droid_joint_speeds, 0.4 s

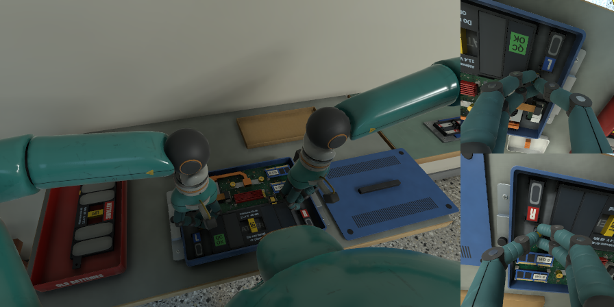R joints 91 56 -90 127 -96 72 168, 330 -118 44, 0 1 -100, -21 98 1, 0, tips 0 -6 142, 12 8 146, -12 6 145. L joints 82 55 -79 126 -98 81 -169, 330 119 44, -1 0 -100, -20 98 0, 0, tips 0 5 142, 12 -10 146, -12 -3 144. Torso joints 484. Base. Camera 49 127 592, 63 -17 -76, -24 -97 2

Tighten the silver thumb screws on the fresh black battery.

[0.07, 0.01, -0.05, 0.01, 0.05, -0.04, -0.76, 0.92, 0.000, -0.032, 0.009, 0.000, 0.031, 0.007, 0.000, 0.033, 0.007, 0.03, 0.01, 0.00, 0.02, 0.03, 0.01, 0.77, 0.93, 0.000, 0.038, 0.011, 0.000, -0.030, 0.008, 0.000, -0.033, 0.007, 0.001, 0.000, 0.000, 0.000]
